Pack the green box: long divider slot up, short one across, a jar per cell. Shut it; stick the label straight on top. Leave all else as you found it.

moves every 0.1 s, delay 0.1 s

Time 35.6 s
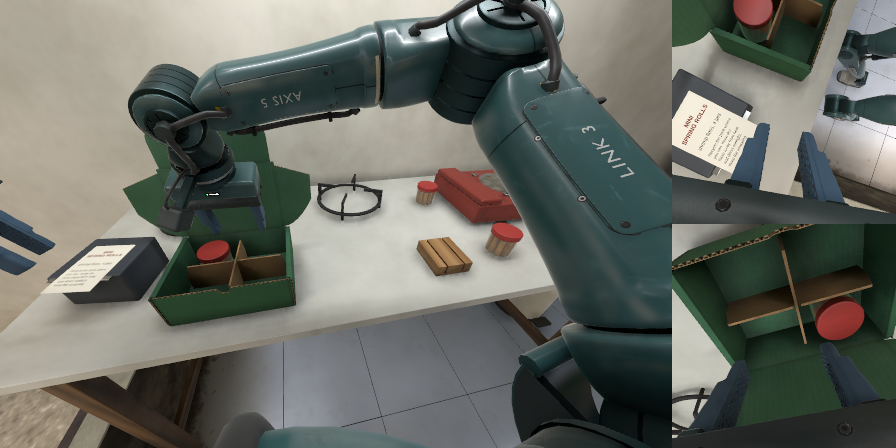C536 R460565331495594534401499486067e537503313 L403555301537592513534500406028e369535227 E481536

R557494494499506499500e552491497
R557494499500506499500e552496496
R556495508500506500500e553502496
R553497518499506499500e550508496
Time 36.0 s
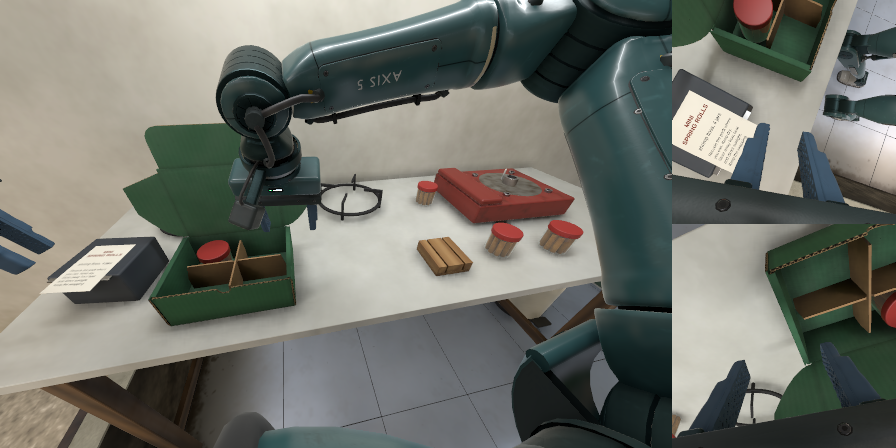C536 R484562328497594535400499494067e559499312 L403555301537592513534500406028e369535227 E481536

R549499529499505499500e544512496
R545500536500505499500e539515496
R543500540500506500500e534516497
R541500541500506500500e528515497
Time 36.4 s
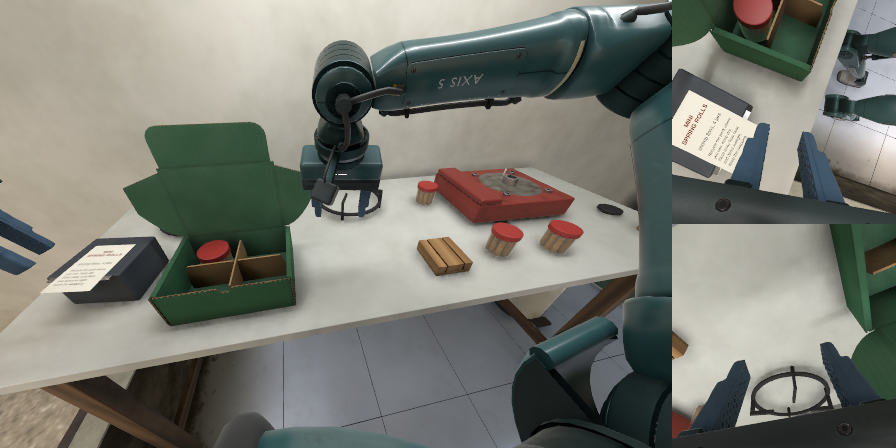C536 R505561339500594534400500501067e578504310 L403555301537592513534500406028e369535227 E481536

R541501542500505499500e524515497
R540501542500505499500e520514497
R540500542500505500500e517513497
R540500541501505500500e514511497
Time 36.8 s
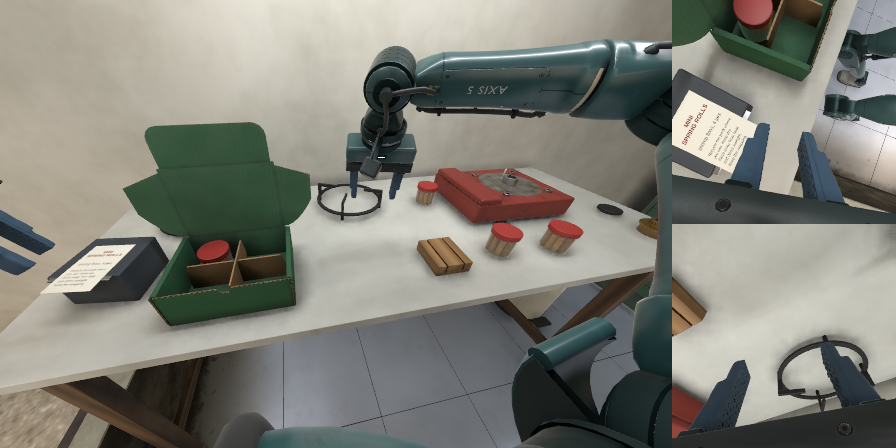C536 R522561357503594533400500509067e589511309 L403555301537592513534500406028e369535227 E481536

R541500541501506500500
R539500541501505500500
R540500542500505500500
R540500542500505499500
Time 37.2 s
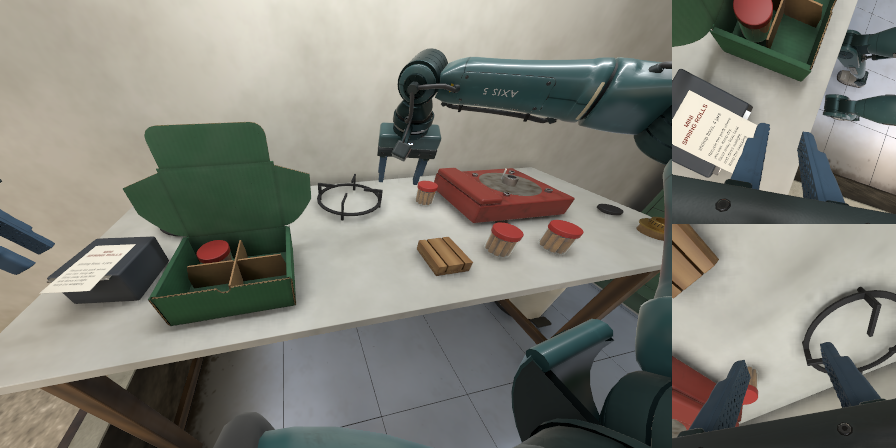C536 R539561374505594533401499517067e594515309 L403555301537592513534500406028e369535227 E481536

R539500541501505499500
R539500541501505500500e492503507
R539500542501505500500
R538502542501505500500
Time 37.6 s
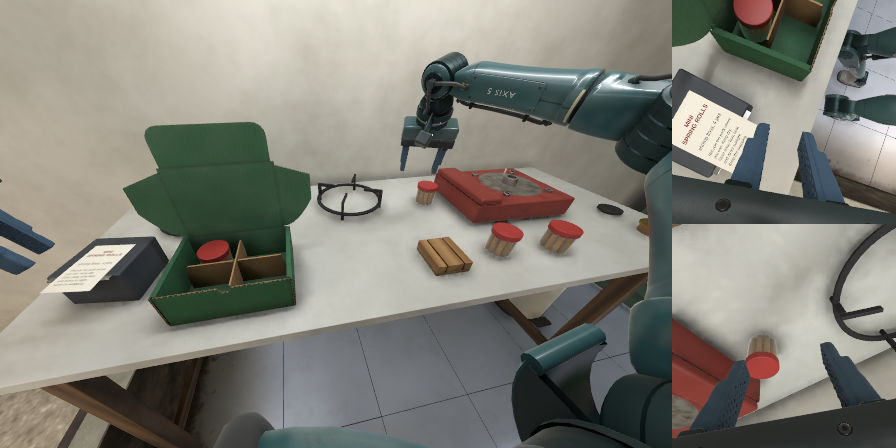C536 R557562391508594533403500524067e593518311 L403555301537592513534500406028e369535227 E481536

R534510538501505500500
R529518533501504500500
R517523521
R505523510
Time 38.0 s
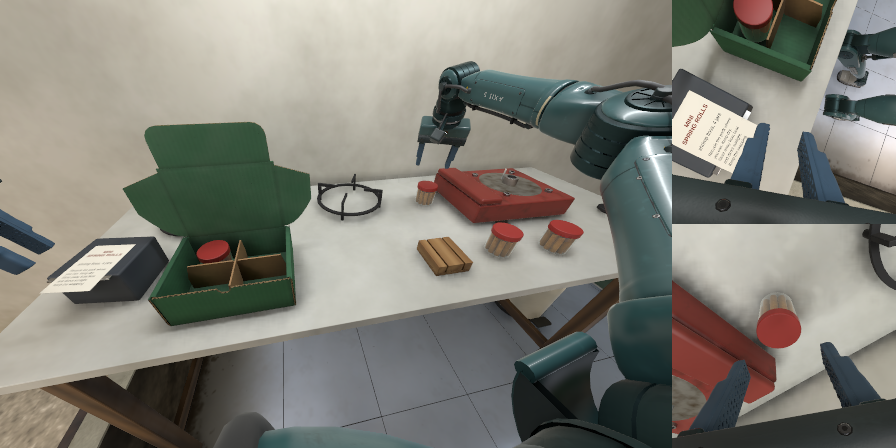C536 R572566407510594532405500531067e585522317 L403555301537592513534500406028e369535227 E481536

R500515503
hold
hold
R499500500
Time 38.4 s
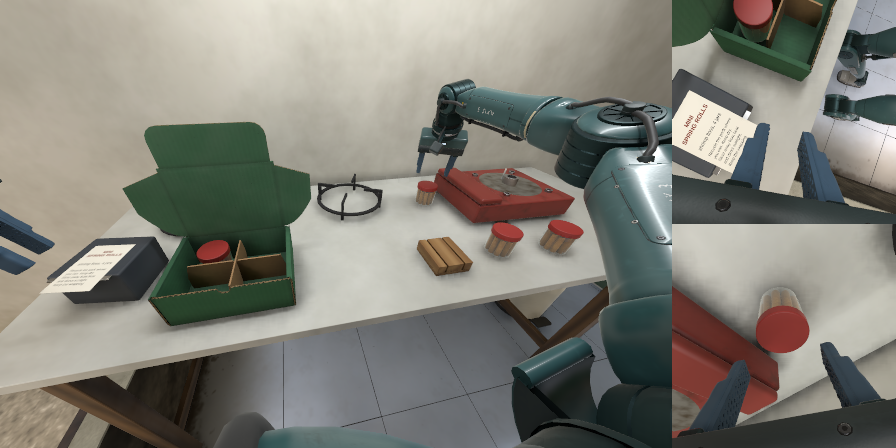C536 R574572409511594533405500531067e584526319 L403555301537592513534500406028e369535227 E481536

hold
hold
R500511501500500500509
R500522502
R501529504
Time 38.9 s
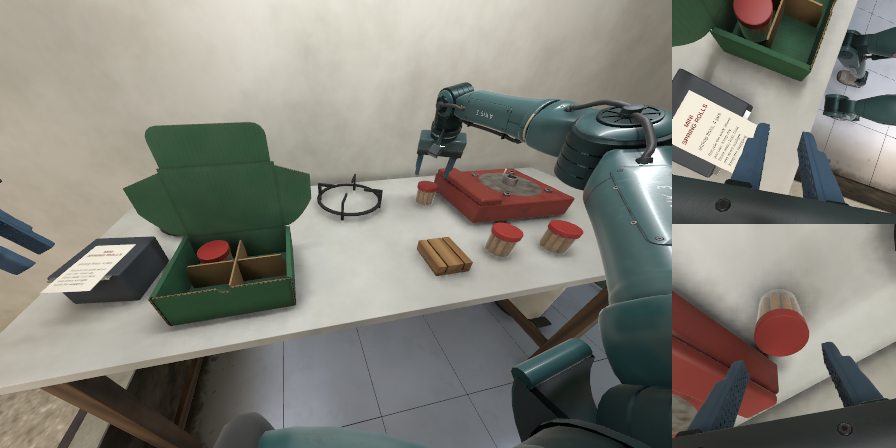C536 R574575410511594533405500531074e585526319 L403555301537592513534500406028e369535227 E481536

R502529507
R502526508
R501521507
R501512504
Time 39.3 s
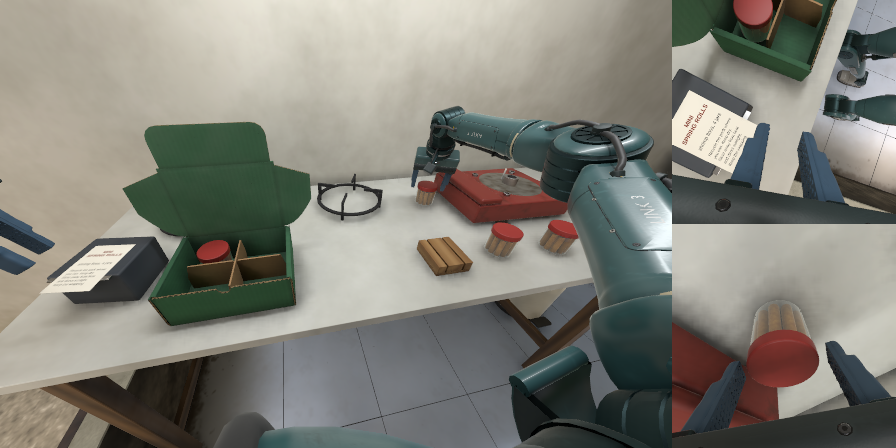C536 R574587412511594532405500531076e583532321 L403555301537592513534500406028e369535227 E481536

hold
hold
hold
hold
R500500500500501500460
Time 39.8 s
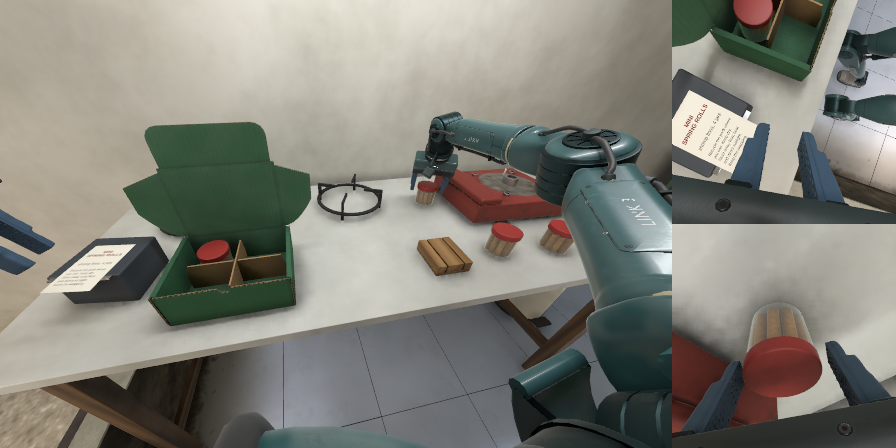C536 R575589413511594533405500531076e582533321 L403555301537592513534500406028e369535227 E481536

R500500500500501500460
R500500500500500500460
R500500500500499500460
R500500500500500500490
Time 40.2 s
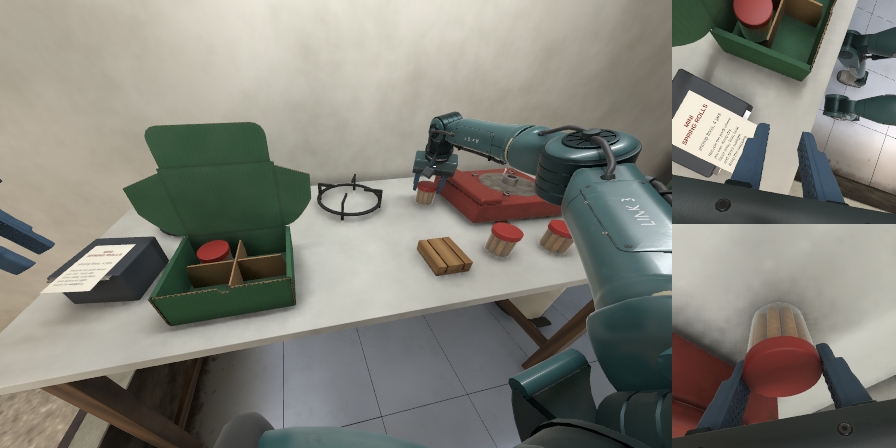C536 R575589413511594533405500531059e582533322 L403555301537592513534500406028e369535227 E481536

R500500500500500500490
R500498500500500500490
R500487500
R500473500
R499459500
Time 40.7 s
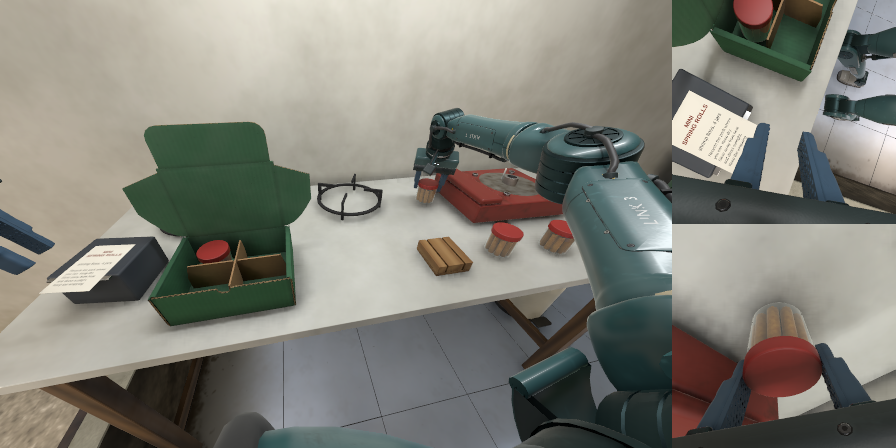C536 R575585413511594533405500531059e582533321 L403555301537592513534500406028e369535227 E481536

R499449498
R494446493499499500500
R487451487500498500500e499474492
R477469476500497500500
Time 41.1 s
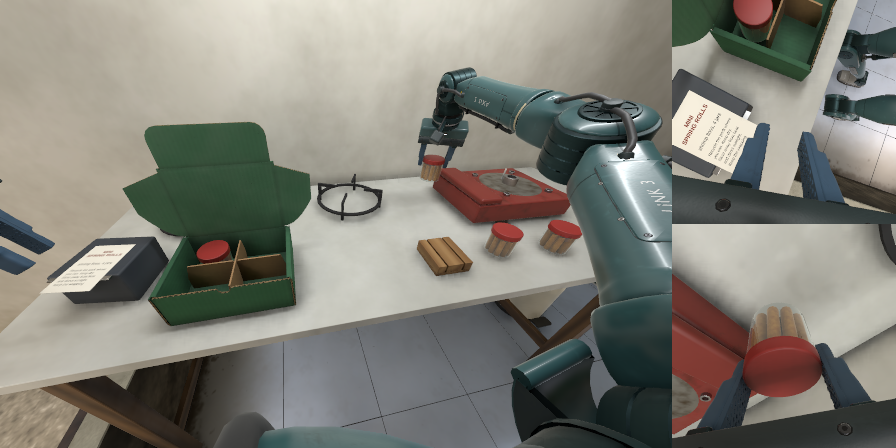C536 R573564411510594532405500530059e579525321 L403555301537592513534500406028e369535227 E481536

R468486466500496500500
R464499461499496500500
R462502460499495500500
R461503459499495500500
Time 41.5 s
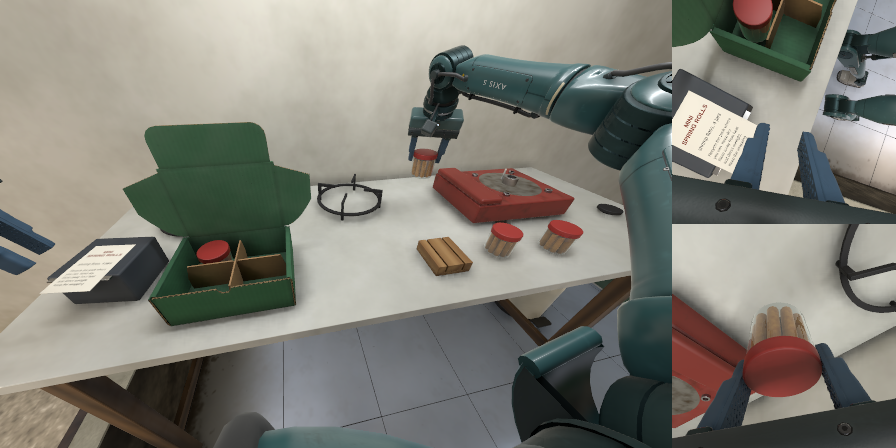C536 R559559397509594533403500525059e587518314 L403555301537592513534500406028e369535227 E481536

R461504458500495500500e510493490
R461504459500495500500
R460504459499495500500
R460503459499495500500
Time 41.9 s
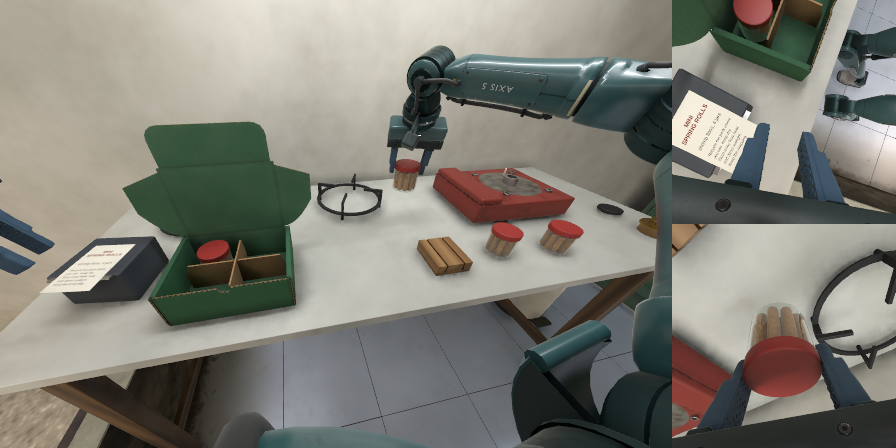C536 R542560380506594535402500518059e592515310 L403555301537592513534500406028e369535227 E481536

R459504459499494500500
R460503459499494500500e491490500
R460503459499495501500e488488501
R461503459500495501500e485488502
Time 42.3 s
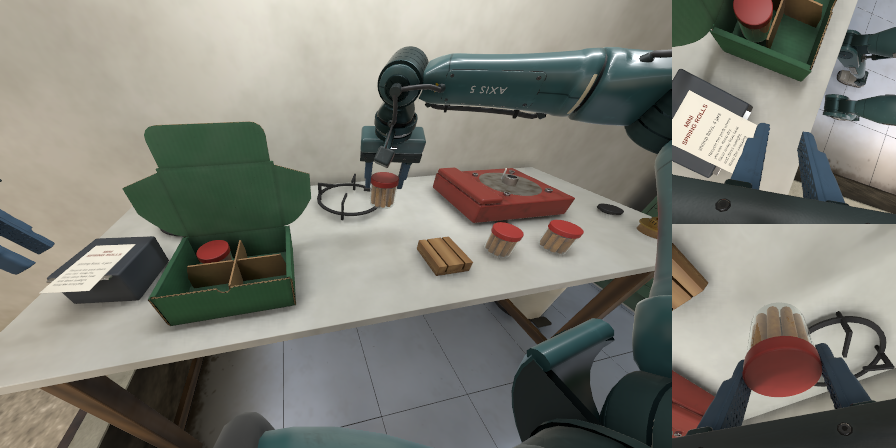C536 R525561363504594534400500510059e590512309 L403555301537592513534500406028e369535227 E481536

R461503460500495500500e481488504
R459503461499495500500e475487505
R457503462499495500500e470487505
R455504465500494500500e465487505
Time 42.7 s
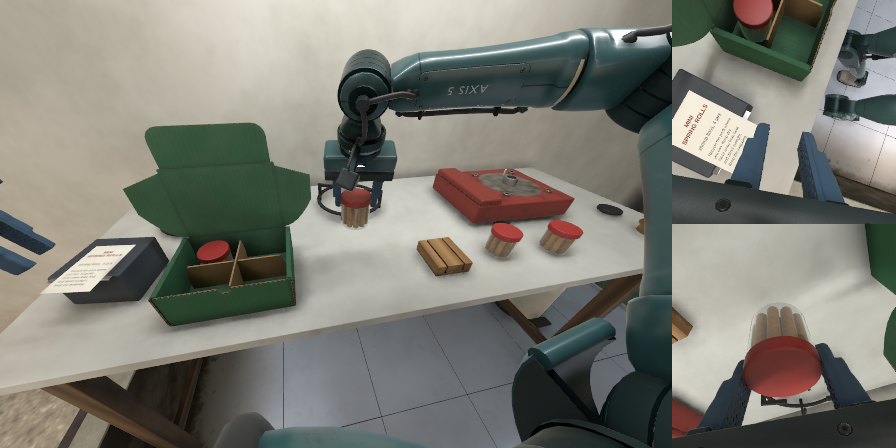C536 R508563346501594534400500503059e582507311 L403555301537592513534500406028e369535227 E481536

R452503468500494500500e460488505
R449503473499495501500e454490505
R446503477499495501500e451493504
R445503480500494500500e448496502
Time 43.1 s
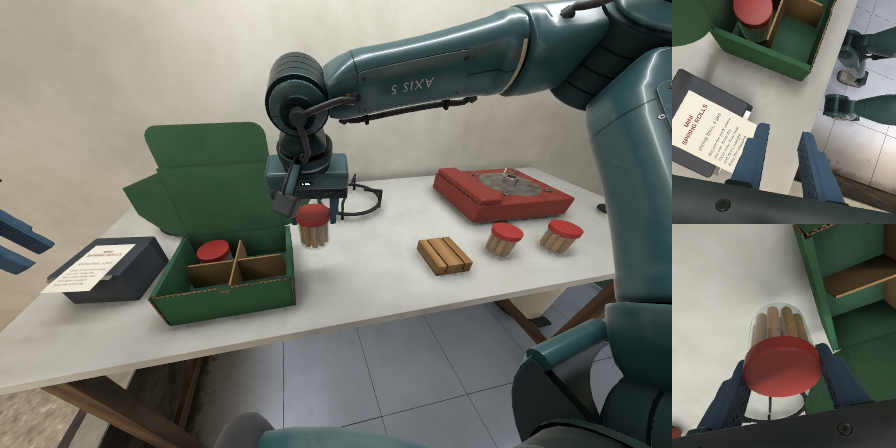C536 R487564333498594534400500495059e565501313 L403555301537592513534500406028e369535227 E481536

R445503482500494500500e449499499
R445503483500495501500e449501497
R445503483500495501500e449503494
R446503483500494501500
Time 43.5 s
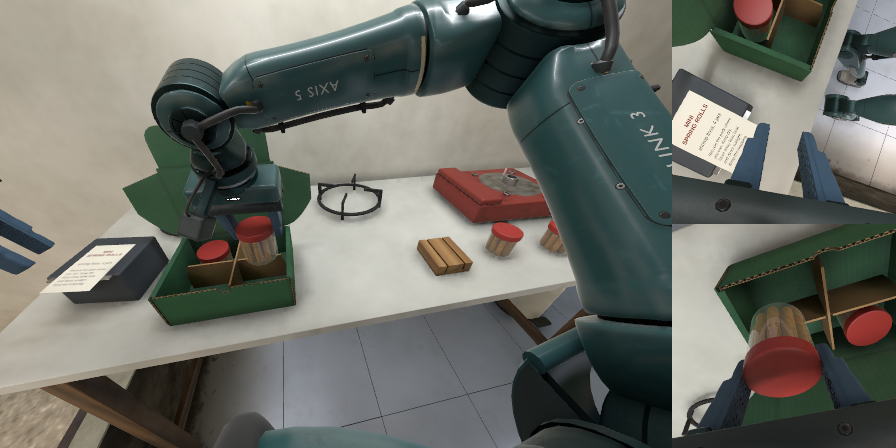C536 R464565326496594534401500487059e542501312 L403555301537592513534500406028e369535227 E481536

R448503483500494501500
R458501487500496501500
R470501491501497500500
R484500496
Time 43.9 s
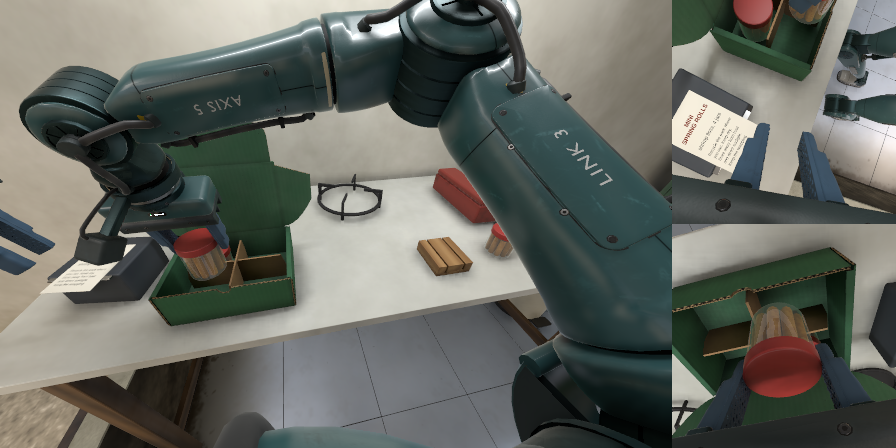C536 R445566319494594533402500481059e523504308 L403555301537592513534500406028e369535227 E481536

hold
hold
hold
hold
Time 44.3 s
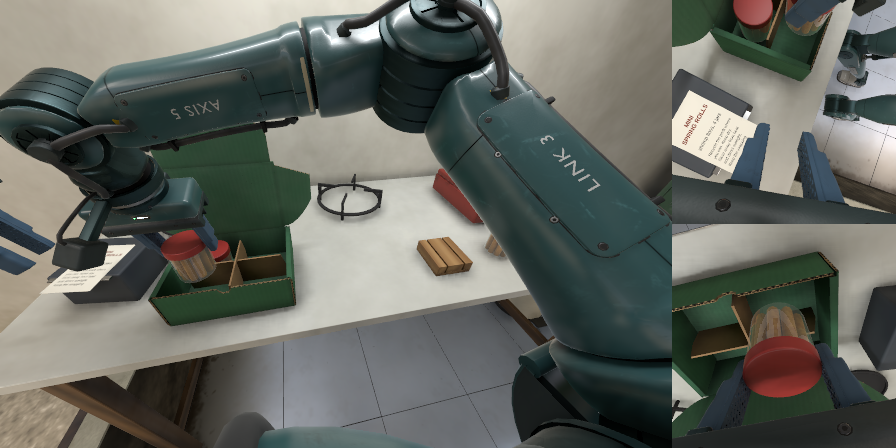C536 R442566319493594534402500480059e519505307 L403555301537592513534500406028e369535227 E481536

hold
R499508503500501500500
R497516506
R497524505500501500500
R499527502
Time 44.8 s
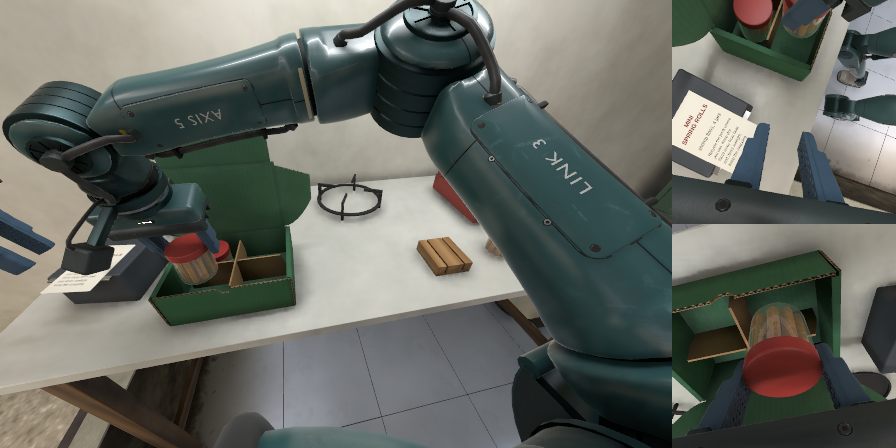C536 R441569320494594534402500480059e518506308 L403555301537592513534500406028e369535227 E481536

R500531500
R500532500
R500527500e496508502
R500520499
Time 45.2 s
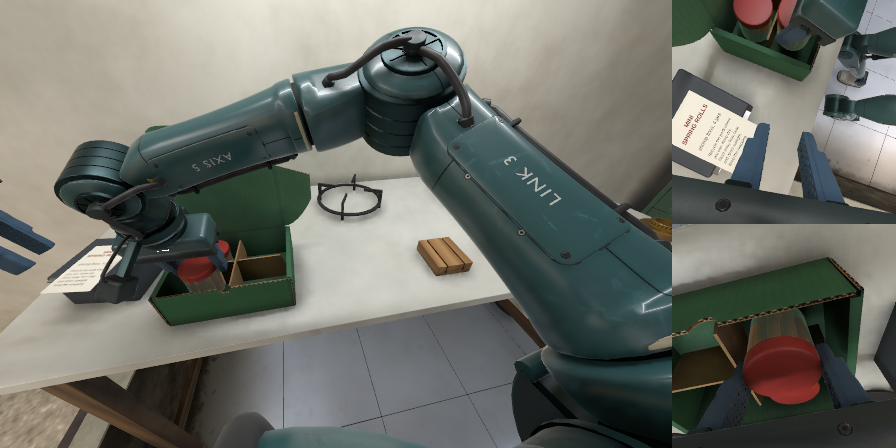C536 R441582320494594534402500481059e516512310 L403555301537592513534500406028e369535227 E481536

R500509499
hold
hold
R500500500499500500510
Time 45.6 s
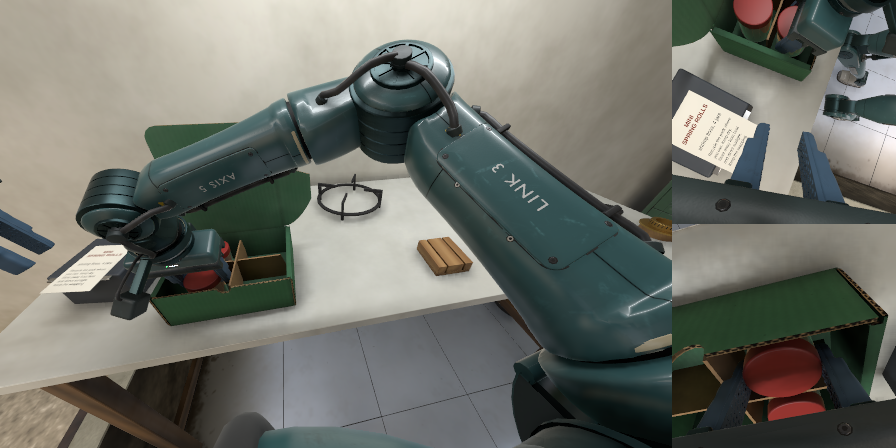C536 R441587320494594534402500481059e515513310 L403555301537592513534500406028e369535227 E481536

R500500500499500500508
hold
hold
R500498500
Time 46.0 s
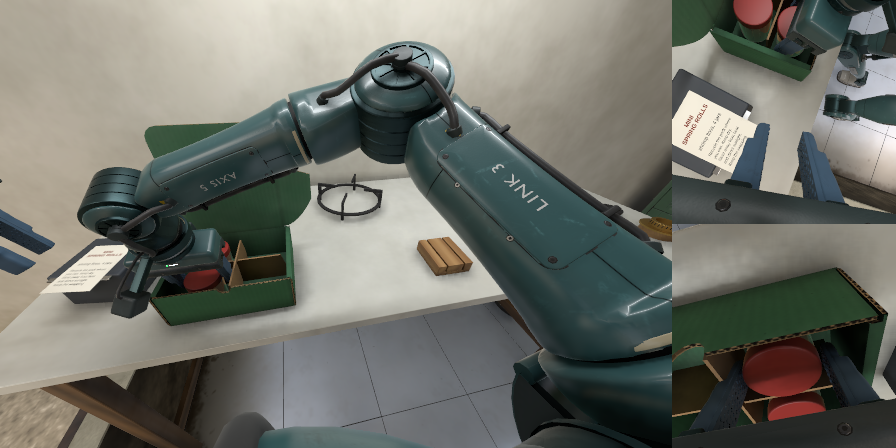C536 R441587320494594533402500481067e515513310 L403555301537592513534500406028e369535227 E481536

R500488500
R501475499
R504462497
R509456495
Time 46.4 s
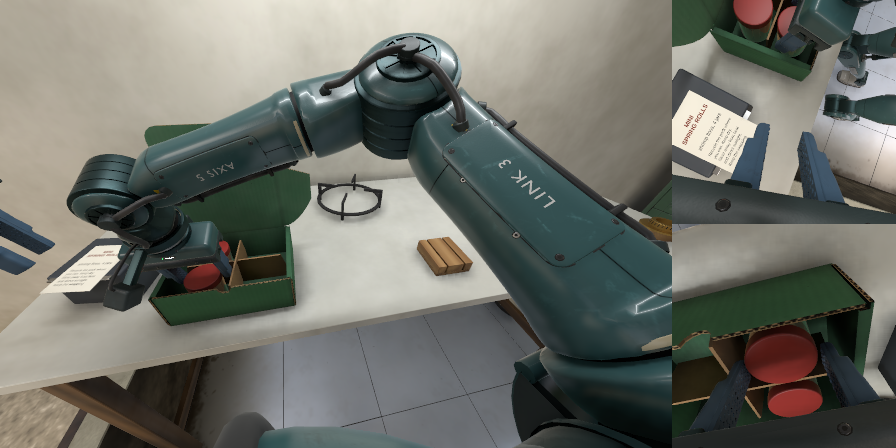C536 R441582320494594533402500481067e516511310 L403555301537592513534500406028e369535227 E481536

R526465497501501500500
R543479500501503500500
R553489503500503500500e548483507
R554495503500503500500e550487506
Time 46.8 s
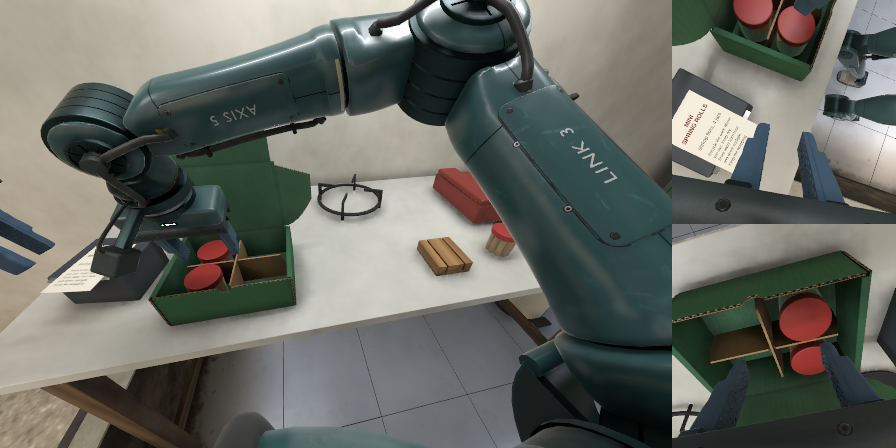C536 R451568319494594534402500483067e528503310 L403555301537592513534500406028e369535227 E481536

R556497503500503499500e552491504
R556497503499503499500e552495502
R555496504499503499500
R555496504500503499500
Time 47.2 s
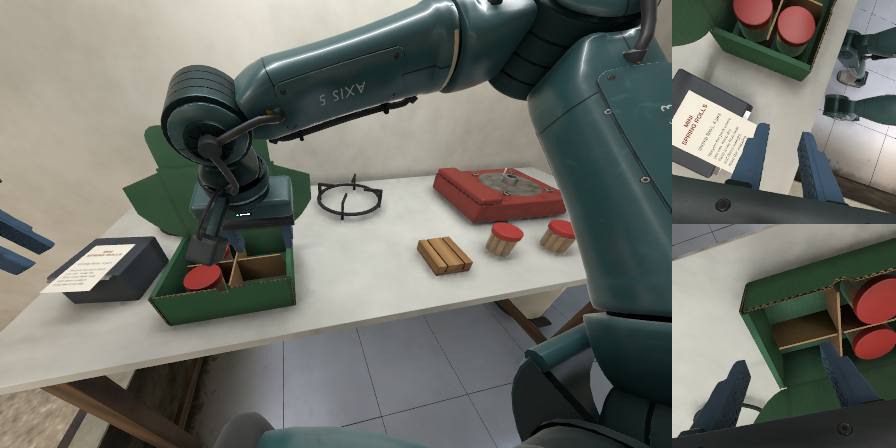C536 R474565320495594534401499486067e549498312 L403555301537592513534500406028e369535227 E481536

R556496503500503499500
R556496503e557507491
R556497503500503500500e557510487
R556496503500503499500e556515484
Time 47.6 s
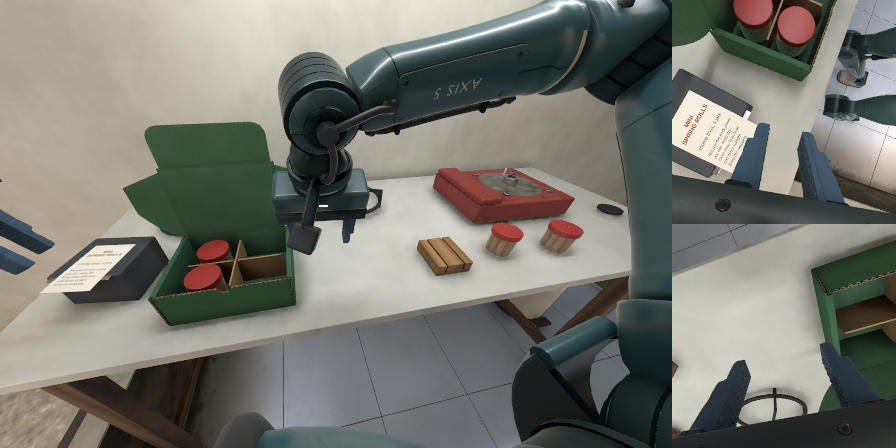C536 R498563321496594534401499490067e573500310 L403555301537592513534500406028e369535227 E481536

R556496504500503499500e555521482
R556496504500503499500e554526479
R556497506499503499500e552531477
R556498508499503499500e548536475
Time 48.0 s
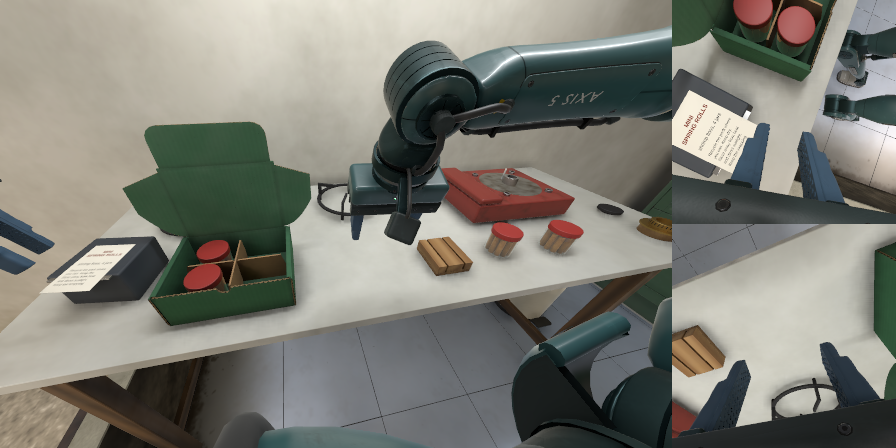C536 R521562322497594535400499494067e597509302 L403555301537592513534500406028e369535227 E481536

R555499512500503499500e543540474
R555499515500503499500
R555500518500503499500
R554500520500503499500
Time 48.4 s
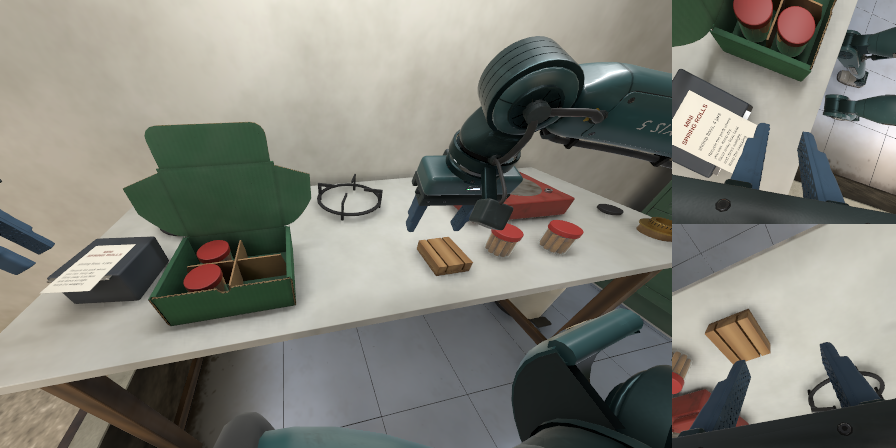C536 R544561327498594534400499497067e616526291 L403555301537592513534500406028e369535227 E481536

R554501521500503499500
R553501522500503499500
R552501523500503499500
R553501523500503499500
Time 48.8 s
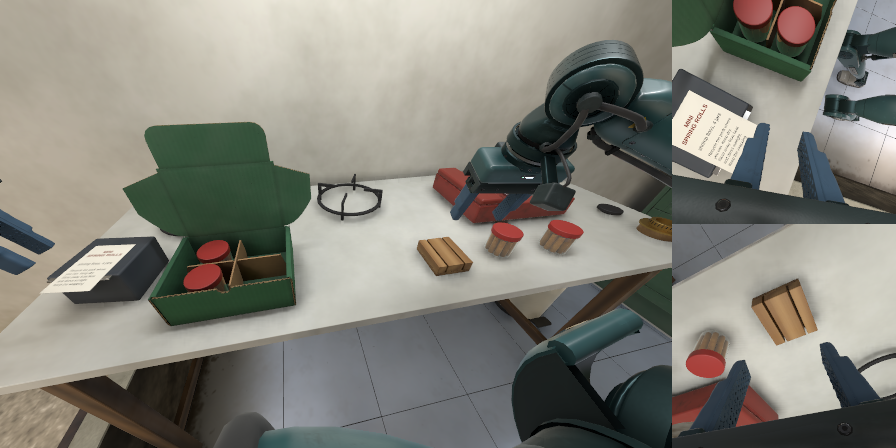C536 R566561335500594534400499501067e624542282 L403555301537592513534500406028e369535227 E481536

R554501523500503499500
R552503522500503500500
R547511521500503500500
R539520518501502499500
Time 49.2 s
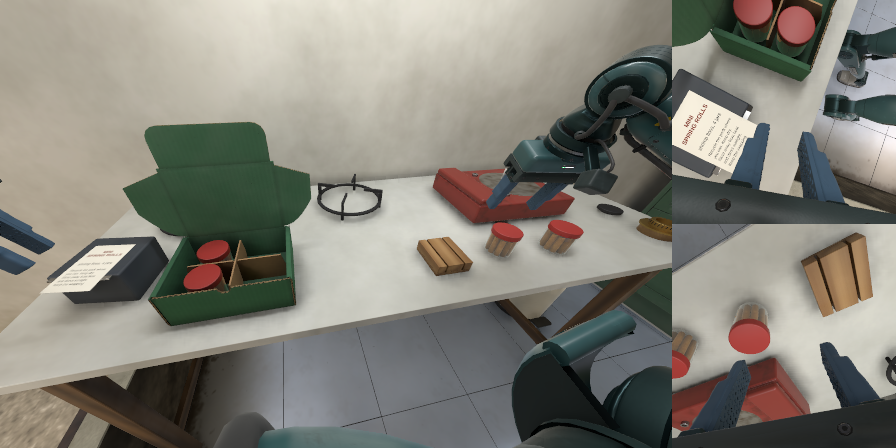C536 R588562344501594534400499505067e626550276 L403555301537592513534500406028e369535227 E481536

R525525512
R510523506500501499500e501512493
R502515503
hold
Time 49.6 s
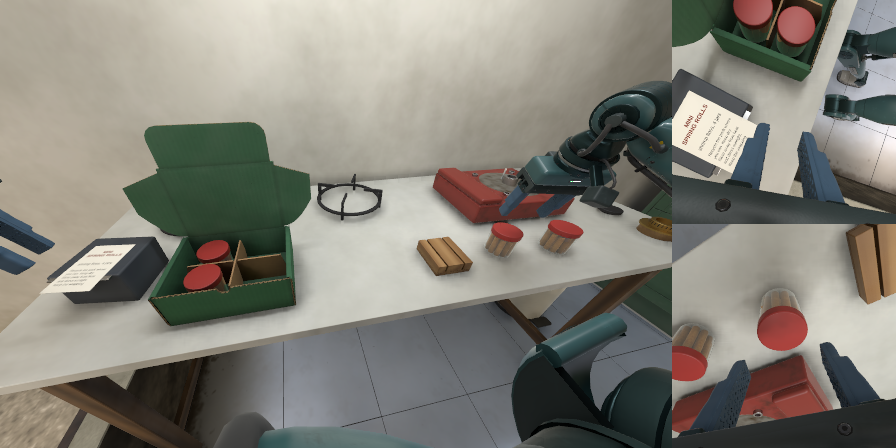C536 R599571349502594534400500507067e627555272 L403555301537592513534500406028e369535227 E481536

hold
hold
R499511502500500500509
R499522504
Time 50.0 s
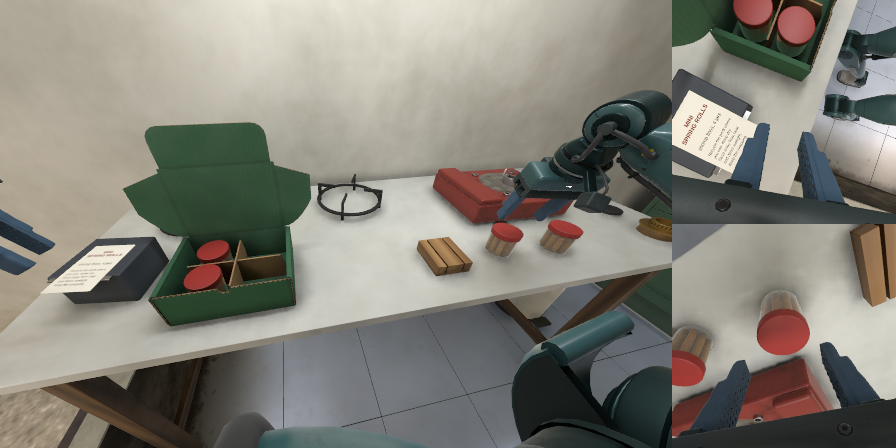C536 R599573350502594534400500507067e627556272 L403555301537592513534500406028e369535227 E481536

R500528507
R501528509
R501526509
R501521507
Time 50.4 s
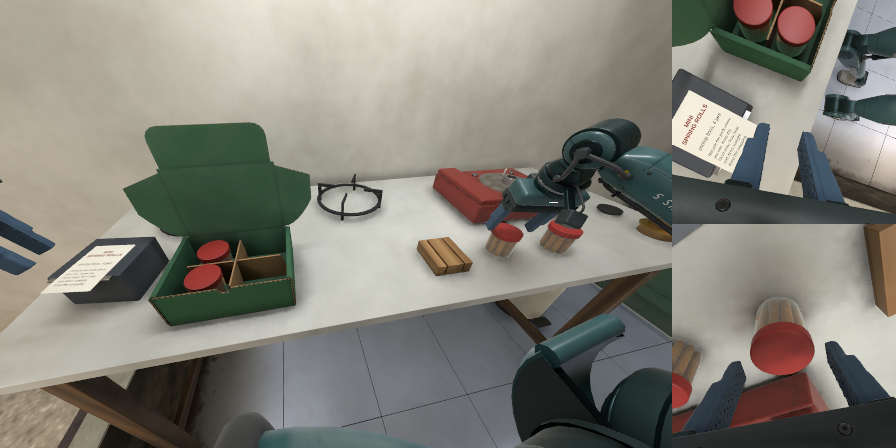C536 R599583352502594534400500507076e627557270 L403555301537592513534500406028e369535227 E481536

R500511504
R500504501
R500500500
hold
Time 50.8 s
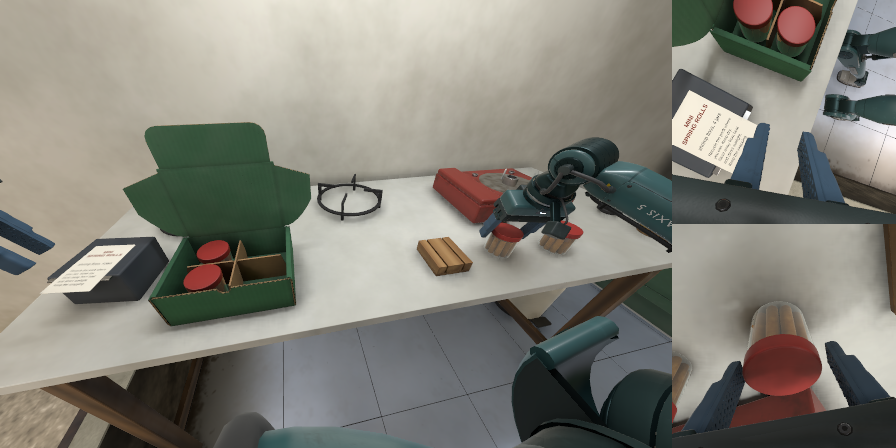C536 R599589354502594534400500507076e627557270 L403555301537592513534500406028e369535227 E481536

R500500500500500500460
R500500500500500500460
R500500500500500500460
R500500500500500500460
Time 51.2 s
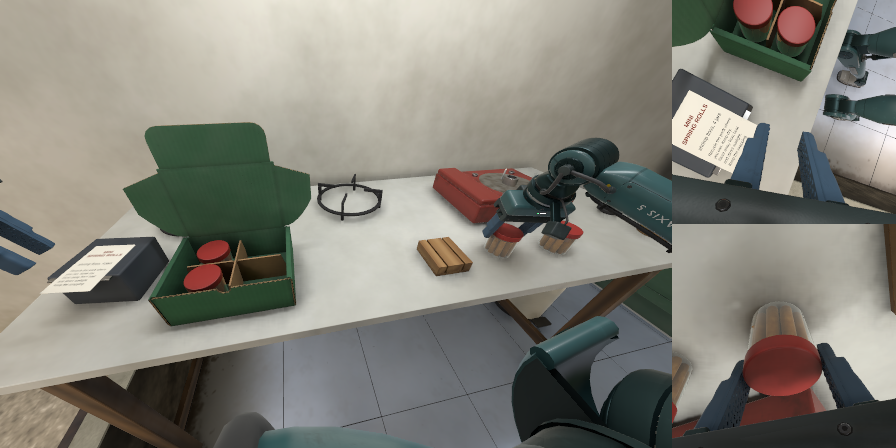C536 R599589354502594534400500507059e627557270 L403555301537592513534500406028e369535227 E481536

R500500500500500500490
R500500500500500500490
R500498500500500500490
R500487500
R500474500
R500459500
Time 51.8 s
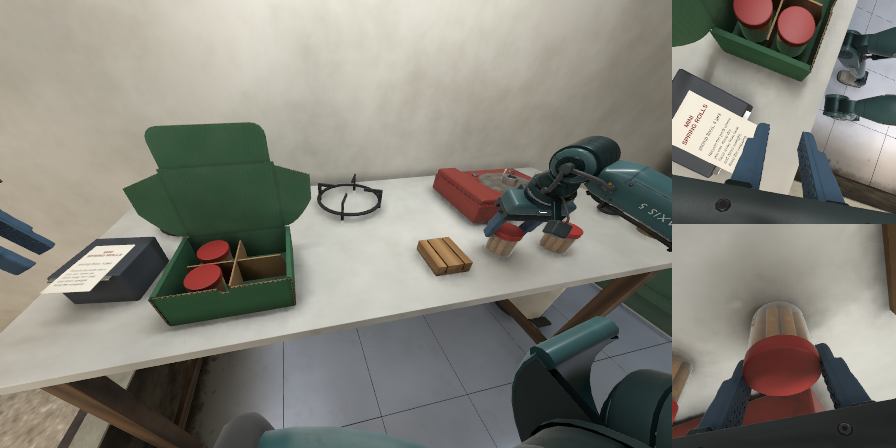C536 R599587354502594534400500507058e627556270 L403555301537592513534500406028e369535227 E481536

R498450500
R491447498
R482452496500499500500
R467468494
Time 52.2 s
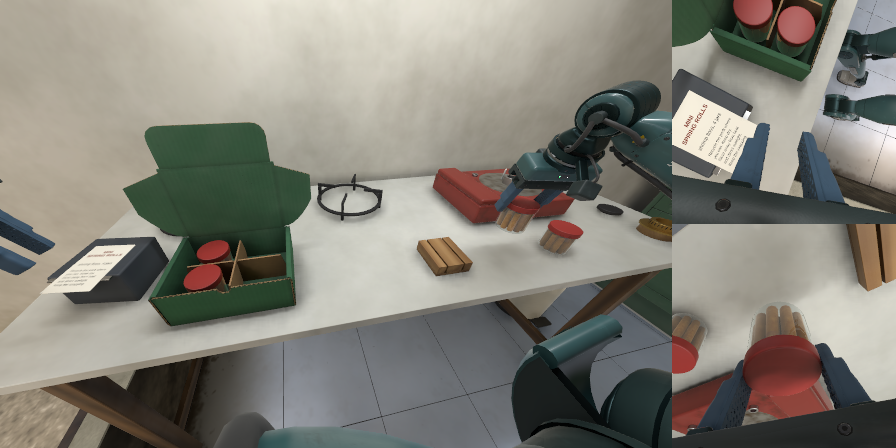C536 R598568354502594534400500507058e626550276 L403555301537592513534500406028e369535227 E481536

R453487492500498500500
R446499490500497500500
R445502490500496500500
R444504490500496500500e489477517
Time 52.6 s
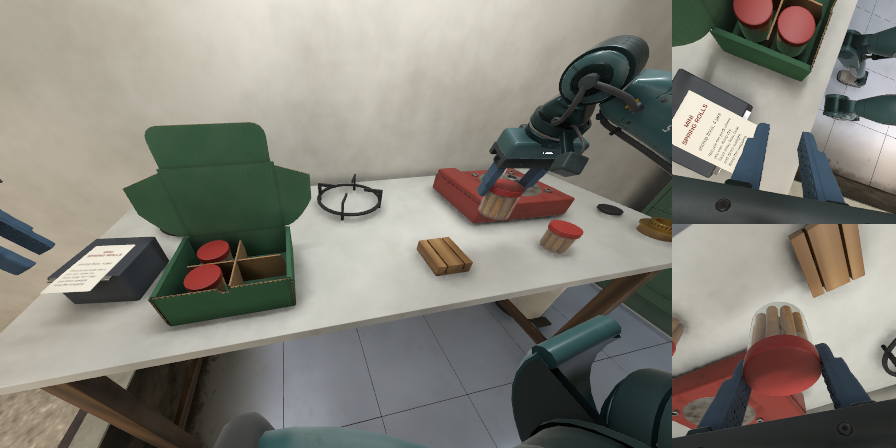C536 R580559351502594534400500504058e623542283 L403555301537592513534500406028e369535227 E481536

R443504490500497500500e487472518
R445503490500497501500e483472520
R444504490499497501500e478470523
R444503490500497501500e474471524
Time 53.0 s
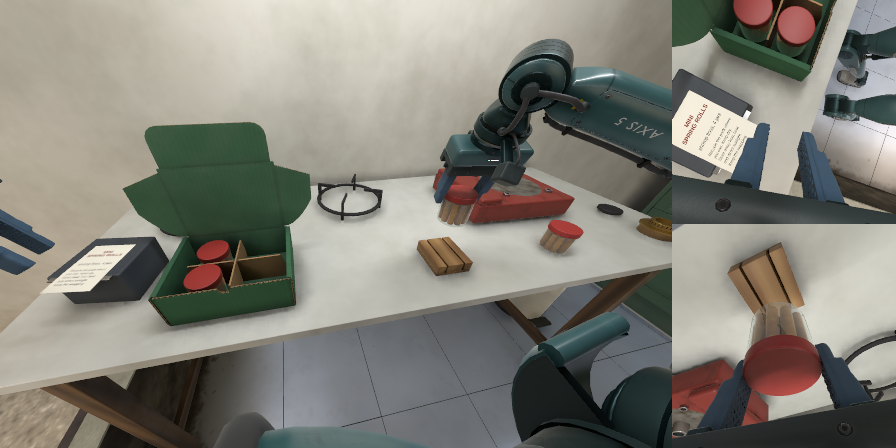C536 R557560347500594534400501499058e617531291 L403555301537592513534500406028e369535227 E481536

R444503490500497500500e470471525
R445503490500496500500e466472524
R444503490500496501500e461473524
R443503490500497501500e458475523
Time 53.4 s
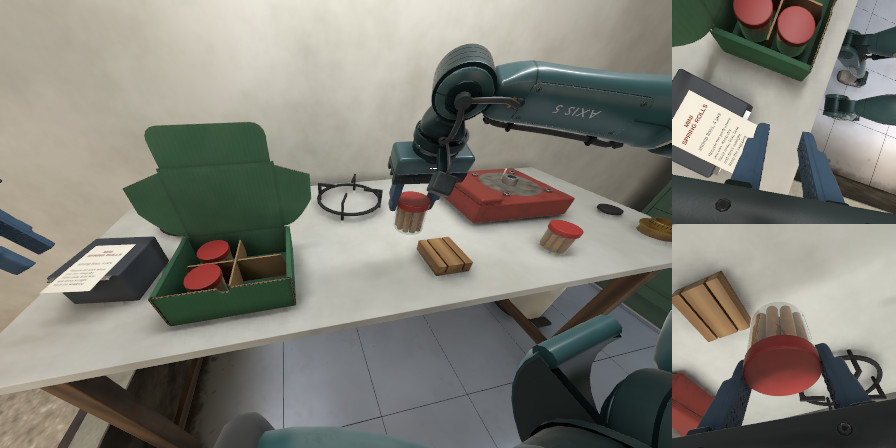C536 R533562342499594534400501495058e604518302 L403555301537592513534500406028e369535227 E481536

R443504490500497501500e454478521
R444503490500496501500e452482518
R445502491500496501500e451485516
R445503494500497501500e449488514
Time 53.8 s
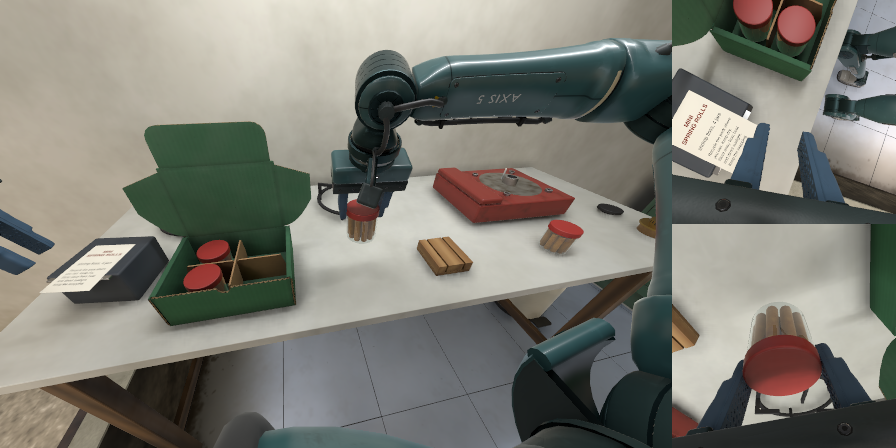C536 R509563338497594534400501490058e585509310 L403555301537592513534500406028e369535227 E481536

R444503497500497501500e447491512
R442503501500497500500e445495510
R442503505500497501500e446499507
R444503508500496501500
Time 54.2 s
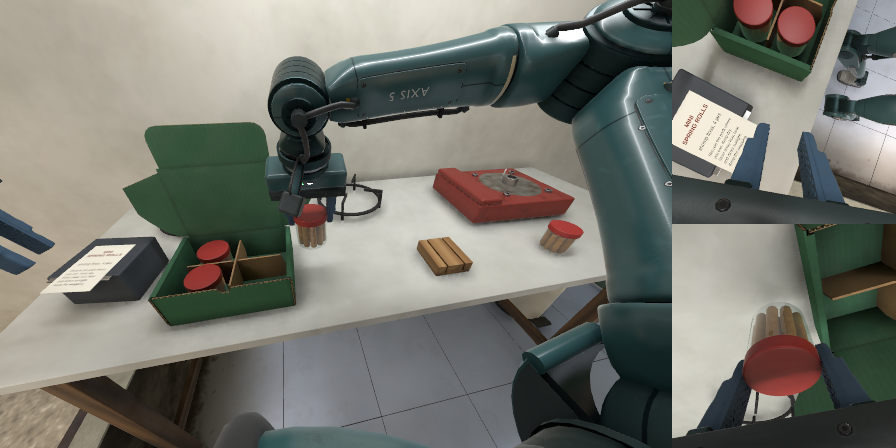C536 R486564336496594533401501486058e562505316 L403555301537592513534500406028e369535227 E481536

R449502511
R459502510501497501500
R471502508
R486500506
